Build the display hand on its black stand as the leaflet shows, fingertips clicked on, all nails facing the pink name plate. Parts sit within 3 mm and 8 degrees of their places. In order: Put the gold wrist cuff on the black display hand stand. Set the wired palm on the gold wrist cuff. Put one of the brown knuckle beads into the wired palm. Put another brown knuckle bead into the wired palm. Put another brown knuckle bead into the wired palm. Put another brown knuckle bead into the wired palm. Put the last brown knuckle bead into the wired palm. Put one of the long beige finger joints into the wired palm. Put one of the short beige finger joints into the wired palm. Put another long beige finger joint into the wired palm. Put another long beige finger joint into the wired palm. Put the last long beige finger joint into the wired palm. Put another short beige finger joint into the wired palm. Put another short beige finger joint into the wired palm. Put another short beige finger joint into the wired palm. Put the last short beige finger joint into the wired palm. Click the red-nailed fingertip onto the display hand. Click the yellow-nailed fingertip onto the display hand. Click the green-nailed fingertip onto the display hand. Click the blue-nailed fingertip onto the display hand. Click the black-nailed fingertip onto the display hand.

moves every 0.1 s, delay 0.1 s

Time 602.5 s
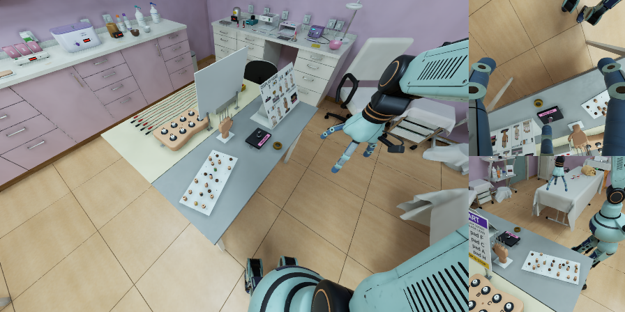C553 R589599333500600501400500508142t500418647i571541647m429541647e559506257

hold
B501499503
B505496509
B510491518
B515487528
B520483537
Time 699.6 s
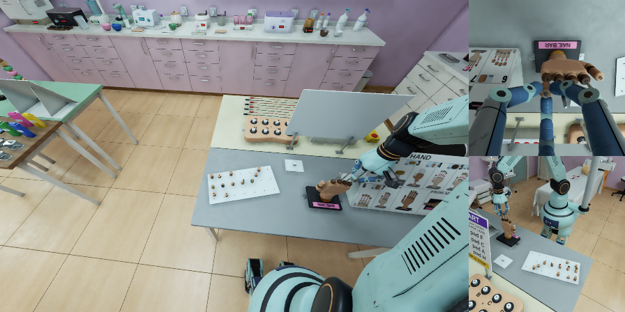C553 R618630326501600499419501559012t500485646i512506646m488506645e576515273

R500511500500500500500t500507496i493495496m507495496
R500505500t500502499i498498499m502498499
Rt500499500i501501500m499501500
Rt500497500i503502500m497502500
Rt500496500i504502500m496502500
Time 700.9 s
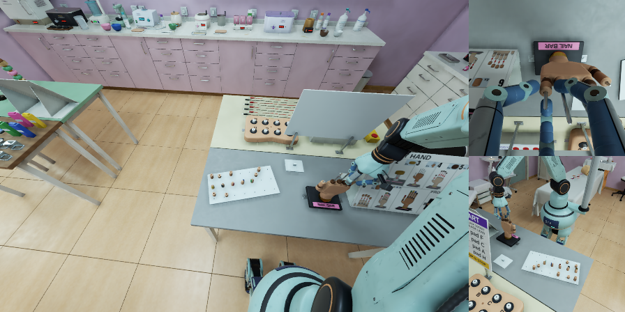C553 R618635326501600498419502559024t500480646i518510646m483509646e577517275

R500487500
R500474500
R499463500
R497456502
R493456504
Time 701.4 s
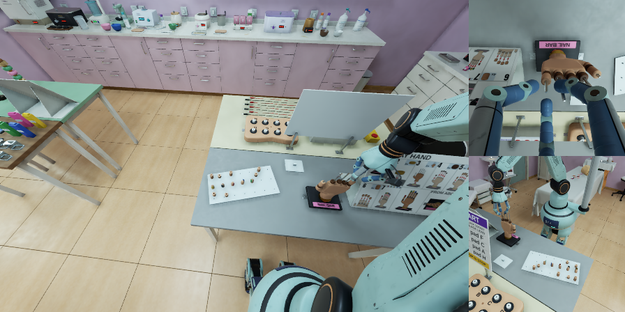C553 R618627326501600498419502559025t500479646i518510646m483509646e574513270

R486467507m499501500
R479483510m499501501
R470501515i501501501
R462516518
R458526520
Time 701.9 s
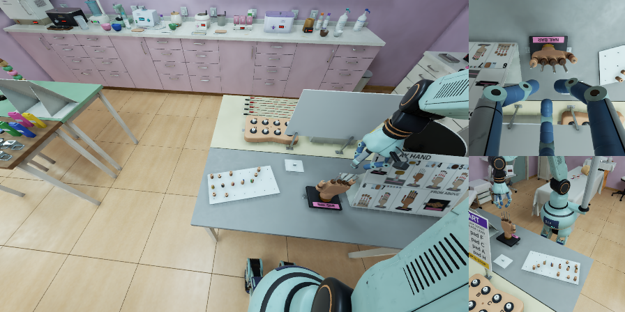C553 R609611330501600498419502559026t500479646i518510646m482510647e567510266

R458530520501500501500t500499501
R459532519
R459533518
R460533518
R459533519
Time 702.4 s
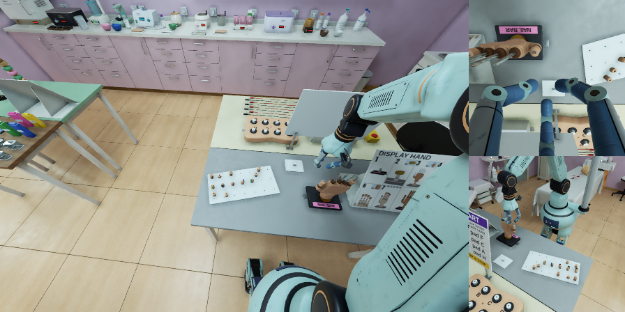C553 R588626340501600498419502559027t500478647i519511647m482510647e564514275

R459533520
R459533519502500501500
R459533518
R459533519
R460533520
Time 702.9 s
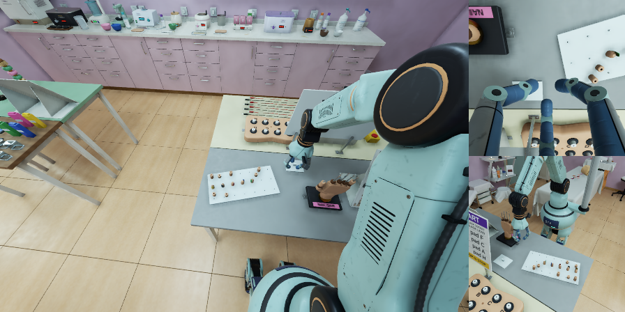C553 R566644350501600499419501559027t500478647i519511647m482510647e558523290

R460533519
R460533518
R462531517
R467527516
R473522513
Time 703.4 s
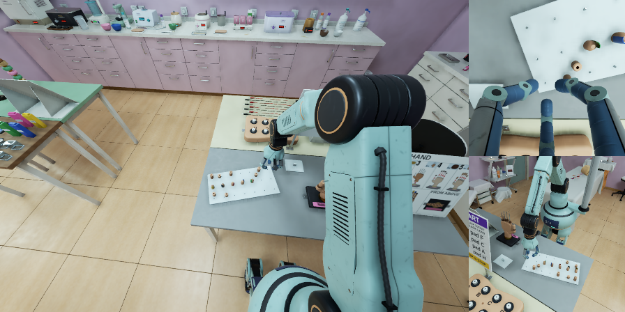C553 R542663361501600499419501559027t500478647i519511647m482510647e548537304

R482514508
R490508505
R496504502
hold
R500500500
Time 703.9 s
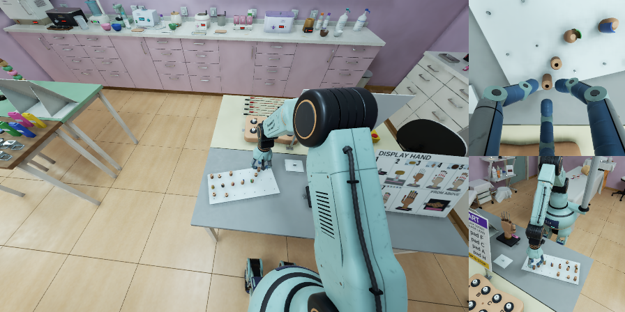C553 R533670365500600500419500559027t500478647i519511647m482510647e543544308

hold
R500501500
R500505500
R500510500501500500500
R500512500
R500510500
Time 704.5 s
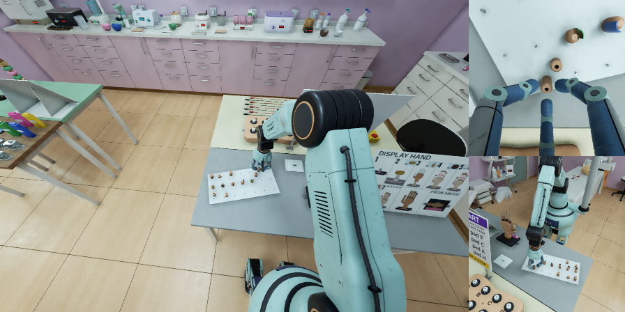C553 R533673365500600500419500559027t500478647i519511647m482510647e543545309

hold
hold
R500500500t500506500i495497500m505497500
R500501500
Rt500506500i495497500m505497500
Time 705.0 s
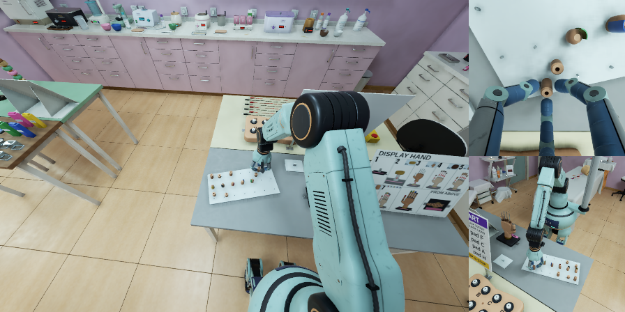C553 R533675365500600501419500559025t500479647i518510647m482510647e543546310

Rt500502499i497498499m503499499
Rt500506498i493496497m507496497
Rt500509496i489494494m511494494
Rt500510495i487493493m512493493
hold
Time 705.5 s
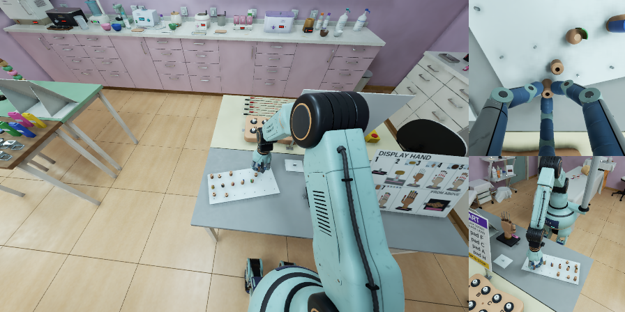C553 R533675365500600501419500559013t500486646i513507646m488507646e543547310

hold
R500495500t500508496
R501488500
R507478496
R515471492
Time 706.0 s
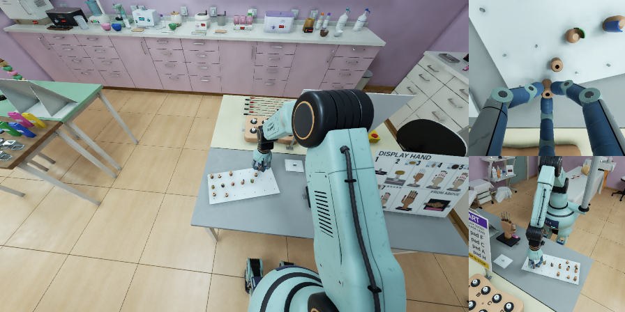C553 R533672365500600501419500559012t500486646i513507646m488507646e543545309

R525466487
R532465482
R536464480
R537464479
R537465479
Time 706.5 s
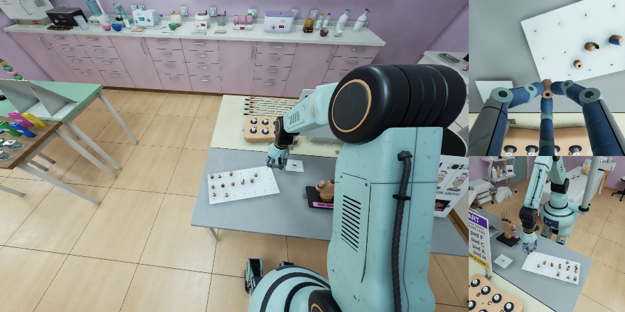C553 R549653356500600501419499559012t500486646i513507646m488507646e551530298

R537465480
R537464480
R536465480
R536465480499501500500
R536465480
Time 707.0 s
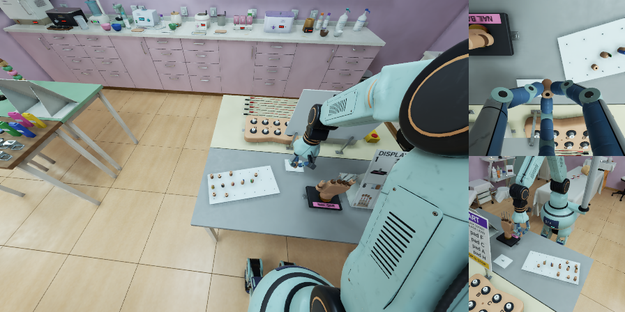C553 R569634345500600501419499559012t500486646i512507646m488507646e559516281

R537465480
R538467480
R539470479
R539474479
R534482481
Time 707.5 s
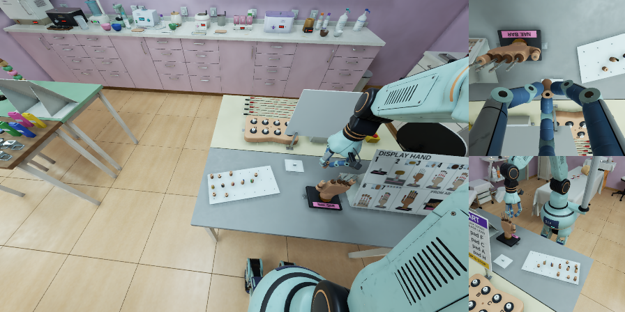C553 R590616334499600501419499559012t500486646i512507646m488507646e562509266

R529489484
R520496490
R513499494
R506500497499500499500
hold
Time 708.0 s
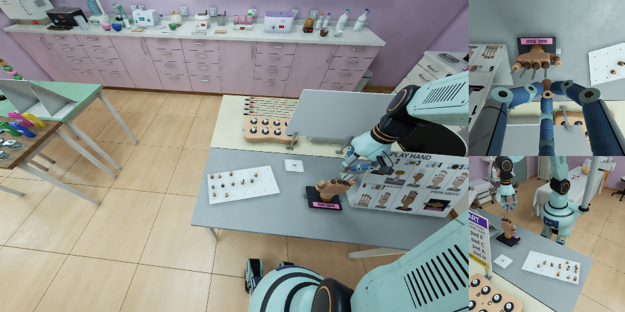C553 R601612327500600501419499559012t500486646i512507646m488507646e564507262

hold
hold
hold
R501504500500500501500
R501508499500500502500
R501511499
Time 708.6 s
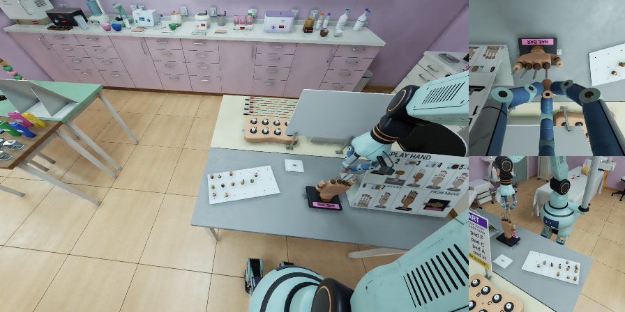C553 R601612327500600500419500559012t500486646i512507646m488507646e564508262

R501513499500499501500
R500517500
R500522500
R500526500
R500527500
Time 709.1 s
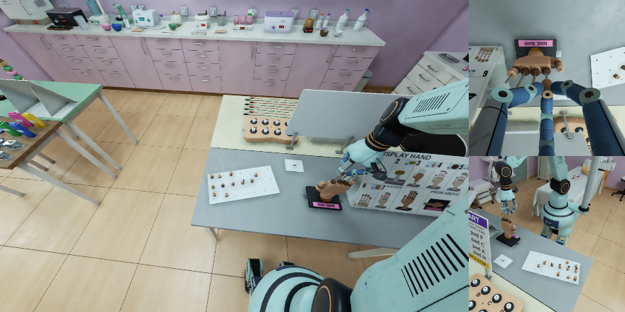C553 R602621327498600500419498558012t500486646i512507646m488507646e567510266

R499521500
R500512500t500506498i490495495m509496496
R500505500t500502499i497498498m503499498
R500502499t500499500i501501500m499501500
Rt500497500i503502500m497502500
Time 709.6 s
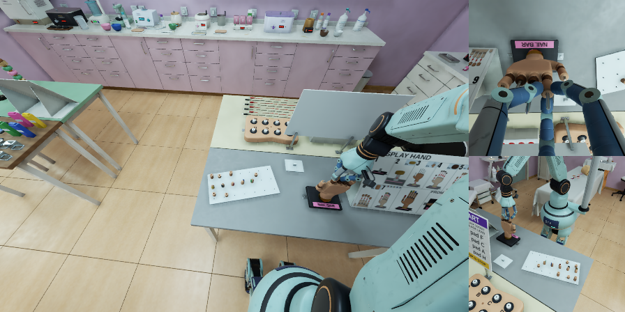C553 R602631327498600500419498558013t500486646i513507646m487507646e569512271

R500500500t500495500i504502500m496502500
Rt500494500i505503500m495503500
Rt500496500
Ri502501500
hold
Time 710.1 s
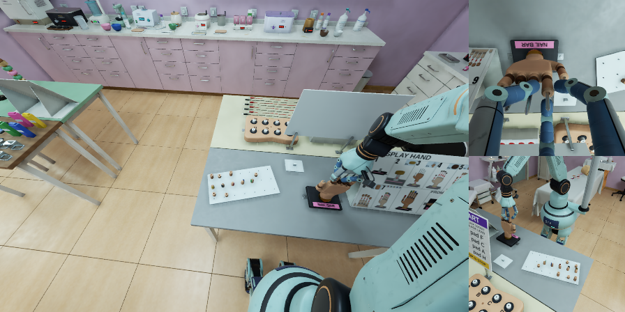C553 R602631327498600500419498558024t500480646i517510646m483510646e569512271

hold
R500495500
R500487500
R500477500
R498470501
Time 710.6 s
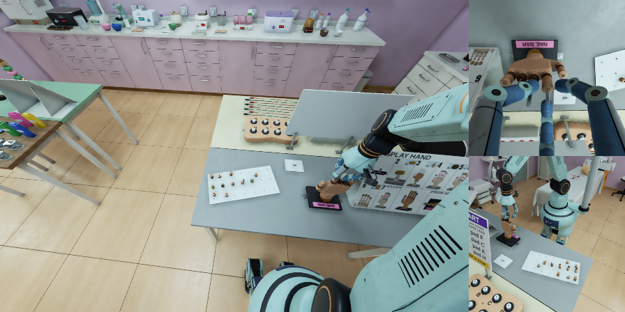C553 R602628327498600500419498558027t500479646i519511646m481511646e569511269

R489475504
R477486507
R464499511
R456511514
R453519514
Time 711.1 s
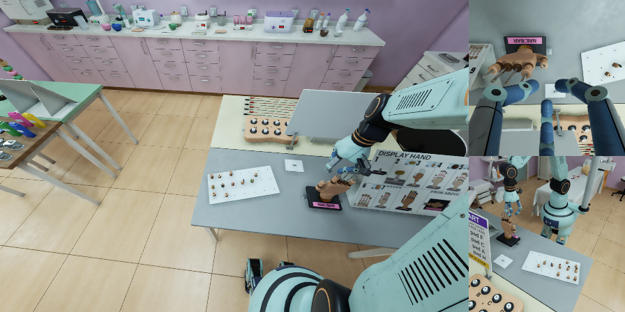C553 R592619330498600500419498558027t500479646i519511646m481511646e563508265

R452523514
R452525514
R452526514501500500500
R453526514
R452527514
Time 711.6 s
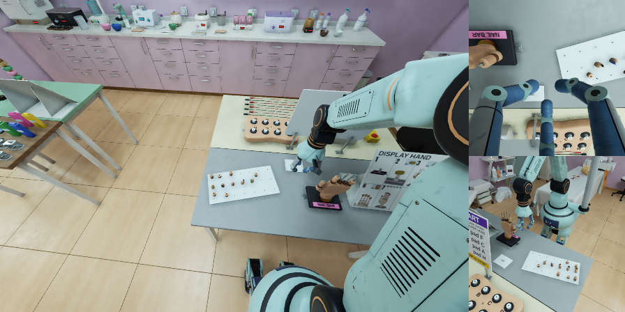C553 R564632338499600500419499558027t500479646i519511646m481511646e558512273

R453526515
R452526515
R453526514500500500500
R453526514
R453527515
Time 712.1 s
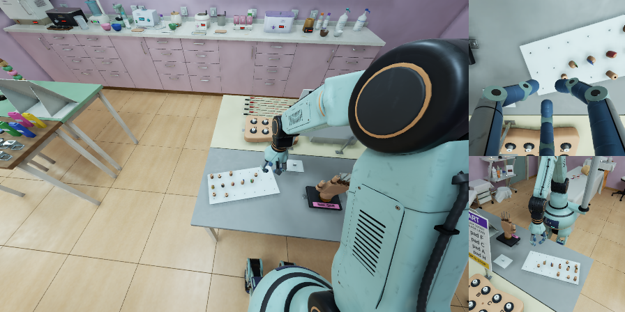C553 R538647346500600500419500558027t500479646i519511646m481511646e548520286

R453526515
R453526514
R453526514
R454526514501500500500
R456525514
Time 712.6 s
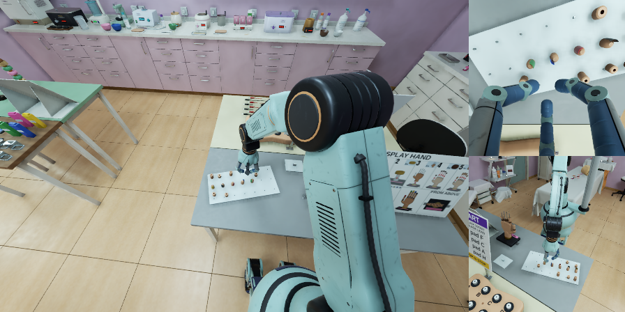C553 R512661354500600499419500558027t500479646i519511646m481511646e535533298

R462521512
R469517509
R480511506
R488507504
R495503502
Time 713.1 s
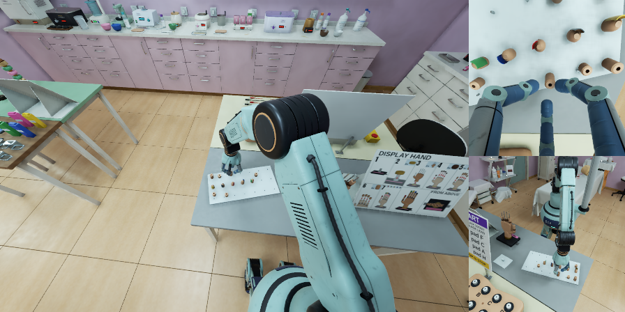C553 R495670359500600500419500559027t500479646i519511646m481511646e524545304

hold
hold
R500505500
R500510499500501500500
R500512499
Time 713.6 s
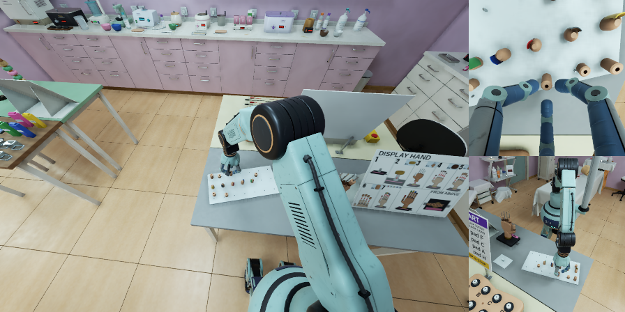C553 R494672359500600500419500559027t500479646i519511646m481511646e523547305

R500510500
R500506500
hold
hold
Rt500504500i496498500m504498500
hold
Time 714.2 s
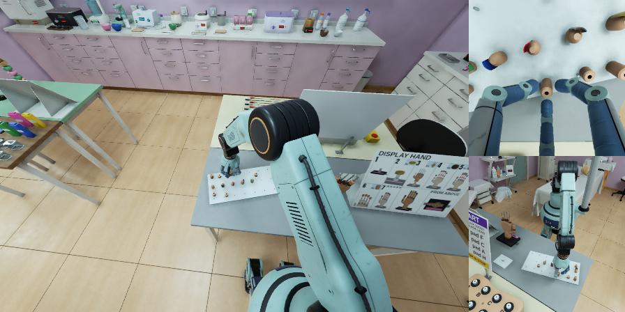C553 R494675359500600500419500559027t500479646i519511646m481511646e522549306

Rt500504500i496498500
Rt500504500i496498500m504498500
Rt500504500i496498500m504498500
Ri497498500m504498500
Rt500502499i496498498m503498498
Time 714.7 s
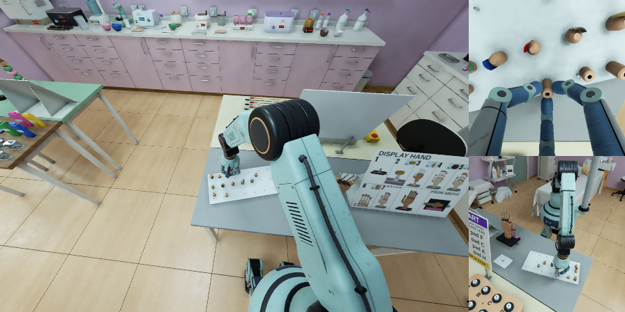C553 R494675359500600500419500559016t500485646i514508647m486508647e522549306

R500501500t500505497i492495495m507495496
Rt500508495i488493492m510494493
Ri489494494
Rt500508496m510495494
Rm510495495
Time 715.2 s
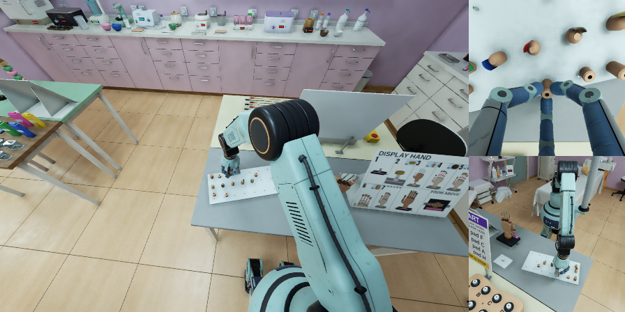C553 R494676359500600500419500559012t500486645i512507646m487507645e522550306

hold
R500499500
R500494500
R501489500
R508481498
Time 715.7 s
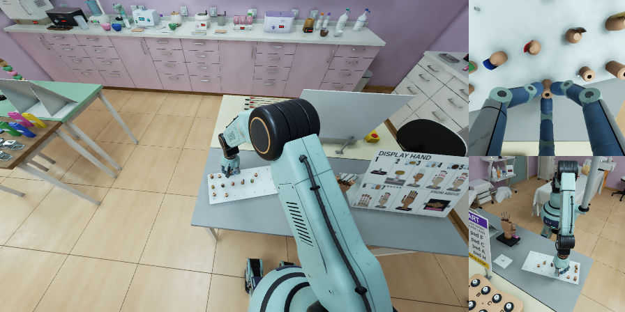C553 R494675359500600500419500559012t500486645i512507646m487507645e522549306

R517475495
R529473492
R539475489
R544475488
R545474487
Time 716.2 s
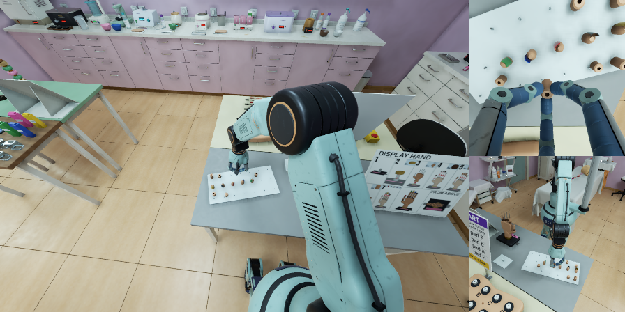C553 R506662355499600501419499559012t500486645i512507646m487507645e530537300

R544474487
R545474487
R545474488
R545474488i490493494m510496495
R545474488
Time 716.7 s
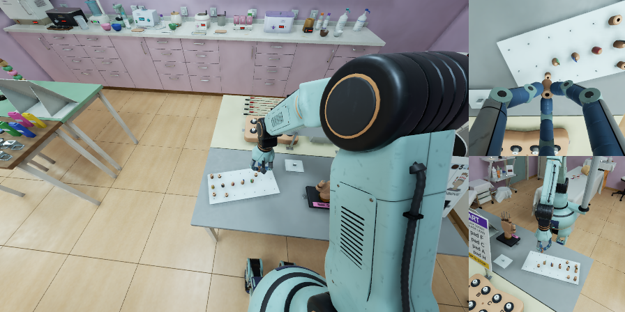C553 R528649349499600501419499559012t500486645i512507646m487507645e544523290

R545474487
R545474487
R545474488
R545474488
R545475488
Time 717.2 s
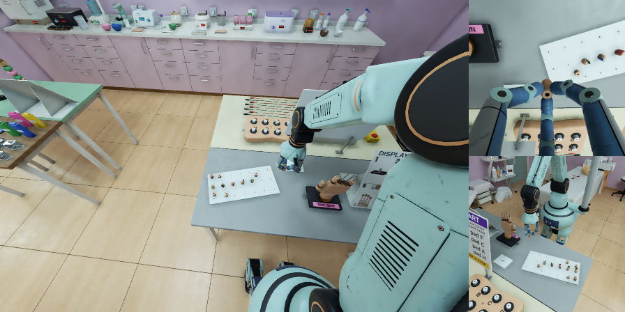C553 R556634342499600501419499559012t500486645i512506646m488508645e554514277

R545475488
R545474488
R545474488
R545474488
R546475488
